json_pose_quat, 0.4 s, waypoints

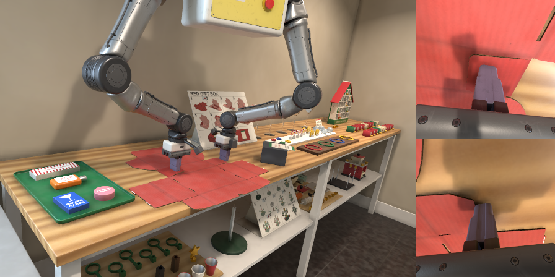R 138 -124 875, -1 3 -100, 29 -96 -4, 0. L 59 138 882, 0 0 -100, -29 96 0, 0. Base. Camera -892 542 1281, 84 -47 -26, -46 -88 11
{"right": {"position": [0.138, -0.124, 0.875], "rotation": [0.017, -0.989, -0.145, 0.003], "gripper": 0.000}, "left": {"position": [0.059, 0.138, 0.882], "rotation": [0.000, -0.145, 0.989, 0.001], "gripper": 0.000}, "base": [0.000, 0.000, 0.000]}

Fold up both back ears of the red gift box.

{"right": {"position": [0.135, -0.116, 0.902], "rotation": [0.084, -0.986, -0.145, 0.012]}, "left": {"position": [0.059, 0.138, 0.875], "rotation": [0.000, -0.145, 0.989, 0.000]}}
